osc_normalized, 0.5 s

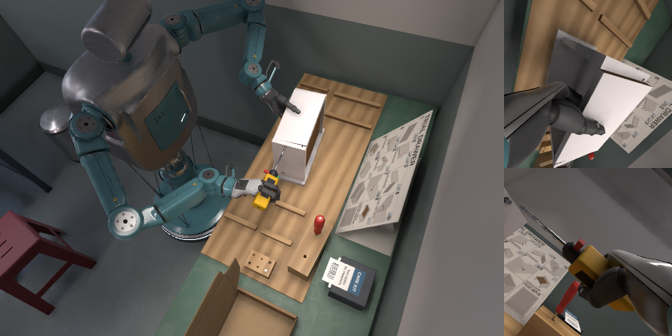R 631 -130 207, 82 12 -55, 55 3 83, 0, tips 20 42 120, 23 50 114, 5 37 100. L 561 177 231, 93 -36 11, -13 -1 99, 12, tips 21 -25 128, 21 -52 122, 4 -52 118. Base. Camera 866 -537 1172, -32 42 -85, 89 45 -11

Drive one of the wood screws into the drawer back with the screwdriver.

[-0.041, -0.005, -0.048, -0.030, 0.396, -0.002, 1.00, 0.000, 0.000, 0.000, 0.000, 0.000, 0.000, 0.000, 0.000, 0.000, 0.002, -0.004, 0.018, -0.006, 0.036, -0.006, 0.35, -0.023, 0.044, -0.011, -0.002, -0.120, 0.018, -0.013, -0.120, 0.038, 0.000, 0.000, 0.000]
